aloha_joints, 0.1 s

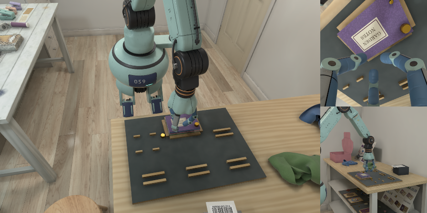R joints -10 24 110 -3 38 -11, 438 79 80, 0 0 -100, 92 40 0, 27, tips 0 -21 146, 19 11 146, -18 11 146. Torso joints 260. Base. Camera 848 -93 615, -68 16 -72, 19 98 4
[-0.175, 0.414, 1.916, -0.049, 0.666, -0.200, 0.19, 0.000, -0.021, 0.146, 0.019, 0.011, 0.146, -0.018, 0.011, 0.146, 0.260, 0.000, 0.000, 0.000]

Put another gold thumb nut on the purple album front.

[-0.158, 0.414, 1.914, -0.043, 0.669, -0.596, 0.19, 0.000, -0.022, 0.146, 0.019, 0.011, 0.146, -0.019, 0.011, 0.146, 0.260, 0.000, 0.000, 0.000]
